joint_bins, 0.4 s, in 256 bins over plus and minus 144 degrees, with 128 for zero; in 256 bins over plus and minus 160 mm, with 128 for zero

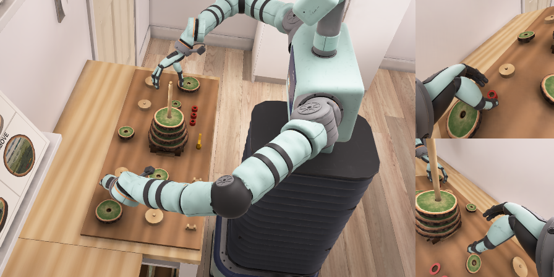R joints 59 64 -53 120 78 -60 77, 474 -107 152, -12 39 -91, 95 31 0, 69, tips 12 -1 105, 20 80 105, 5 80 105. L joints 71 69 -88 82 135 -29 -8, 564 271 46, -14 -34 -93, -92 39 0, 42, tips 13 -12 104, 17 -66 105, 4 -66 105. Torso joints 242. Base. Camera 347 1019 1083, -2 -69 -72, -99 -8 10

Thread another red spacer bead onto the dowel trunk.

128 128 128 128 128 128 128 216 129 129 128 128 126 128 128 127 128 127 127 128 127 128 128 127 130 128 127 128 128 129 128 128 130 128 128 128 128 128
